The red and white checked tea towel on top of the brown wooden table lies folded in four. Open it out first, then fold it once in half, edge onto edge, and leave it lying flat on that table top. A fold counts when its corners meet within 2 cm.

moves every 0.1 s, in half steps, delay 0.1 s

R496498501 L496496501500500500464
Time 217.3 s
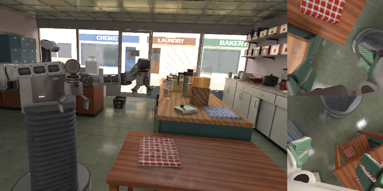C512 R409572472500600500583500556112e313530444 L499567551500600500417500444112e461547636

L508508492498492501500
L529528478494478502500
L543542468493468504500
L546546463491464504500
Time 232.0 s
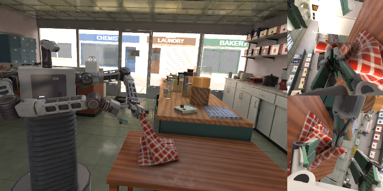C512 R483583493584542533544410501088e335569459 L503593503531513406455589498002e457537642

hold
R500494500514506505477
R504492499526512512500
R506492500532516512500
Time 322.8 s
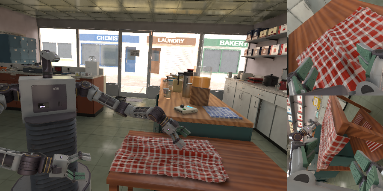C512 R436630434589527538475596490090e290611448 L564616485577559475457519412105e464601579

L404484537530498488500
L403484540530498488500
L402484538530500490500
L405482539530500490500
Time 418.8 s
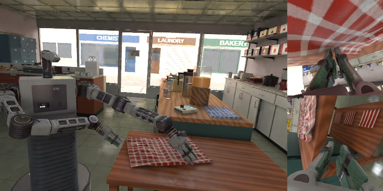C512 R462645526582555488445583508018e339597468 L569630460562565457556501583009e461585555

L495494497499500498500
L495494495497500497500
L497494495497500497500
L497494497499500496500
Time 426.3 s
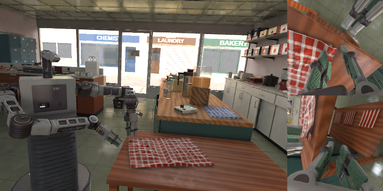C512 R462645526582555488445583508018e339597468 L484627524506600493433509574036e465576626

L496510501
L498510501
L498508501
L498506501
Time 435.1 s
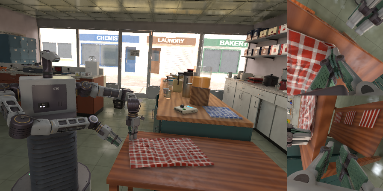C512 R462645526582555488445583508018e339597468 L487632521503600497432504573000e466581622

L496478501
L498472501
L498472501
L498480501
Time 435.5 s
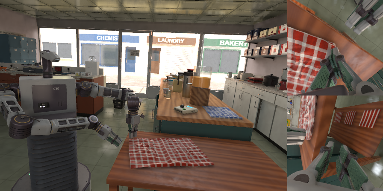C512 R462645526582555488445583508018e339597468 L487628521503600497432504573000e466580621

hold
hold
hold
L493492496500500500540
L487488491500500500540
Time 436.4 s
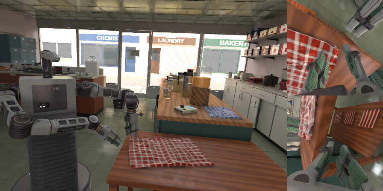C512 R462645526582555488445583508018e339597468 L484625519503600497432505573055e467581619

L492492494
hold
L496496501
hold
R496492501500500500540 L497492505498500499540
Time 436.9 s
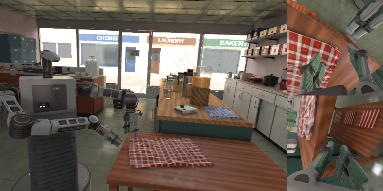C512 R462645526582555488445583508018e339597468 L483624518503600497432504573070e467582618

R492472500500500500540 L500470523494504491540
R487450497500500500540 L501444545489506482535
R485442498500500500540e498472484 L502430555486508477500
R487446497500500500540 L501434551486508479500
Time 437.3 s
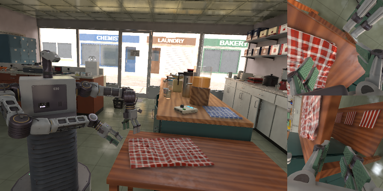C512 R461640526582556488445583508048e338596466 L484618522510599493434512575110e465576626

R489448497500500500540 L502440547489506480500
R486448495500500500531 L504438548489506480500e453430572
R486442495 L503432551488508478500e441432575
R485442498 L502430555486508479500e429436577
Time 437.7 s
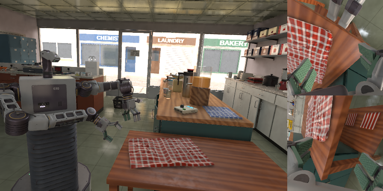C512 R459629525582556488445583508111e337590463 L485605533525595482442529576112e457558643

R485442500 L502432555486508479500
R487444497 L504434553486508479500
R489446497e500474492 L503438549489506480500
R489452497e500472492 L501444543489506482500
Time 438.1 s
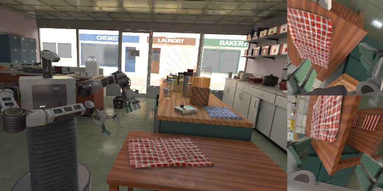C512 R456617524582556489445583508112e336586460 L486591545539588471453546575112e439545659

R491468498 L499464529493504487500
L499484511
hold
R500498500
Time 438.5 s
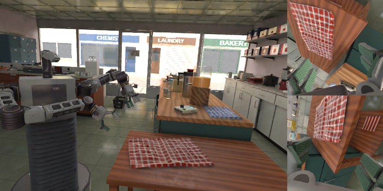C512 R454611524582556488445583508112e336582459 L486584551546582465459554573112e428543666

hold
hold
hold
R497496503 L496496501
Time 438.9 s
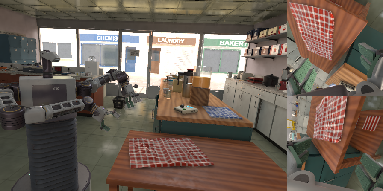C512 R455611524582556488445583508112e336582459 L486584551545582465459554574112e428543666

hold
hold
hold
hold
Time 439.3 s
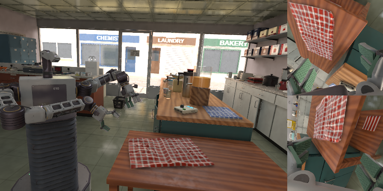C512 R455611524582556488445583508112e336582459 L486584551545582465459554574112e428543666

hold
hold
hold
hold
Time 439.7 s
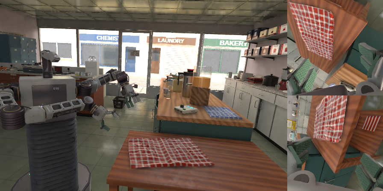C512 R455611524582556488445583508112e336582459 L486584551545582465459554574112e428543666

hold
hold
hold
hold
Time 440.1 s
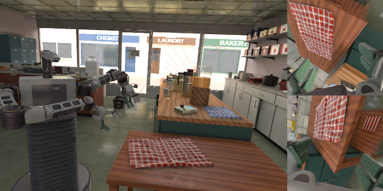C512 R455611524582556488445583508112e336582459 L486584551545582465459554574112e428543666

done
